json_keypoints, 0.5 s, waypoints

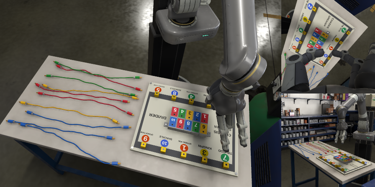R 614 -63 260, -6 12 -99, 100 3 -6, 22, tips 0 -24 158, 30 124 157, 0 22 160, -30 124 157. Base. Camera 910 -408 919, -55 12 -83, 22 97 0
{"arm": {"points": [621.8, -77.0, 378.5, 593.5, -63.6, 260.8, 635.4, -62.3, 258.4], "thumb": [0.0, -23.6, 158.1], "index": [30.3, 124.4, 156.9], "middle": [0.0, 21.6, 160.0], "ring": [-30.3, 124.4, 156.9]}, "base": [0.0, 0.0, 0.000]}

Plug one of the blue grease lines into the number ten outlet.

{"arm": {"points": [640.3, -164.4, 362.3, 618.0, -134.9, 246.3, 649.7, -161.2, 240.9], "thumb": [0.0, -23.3, 157.7], "index": [30.3, 124.5, 156.8], "middle": [0.0, 21.7, 160.4], "ring": [-30.3, 124.5, 156.8]}}
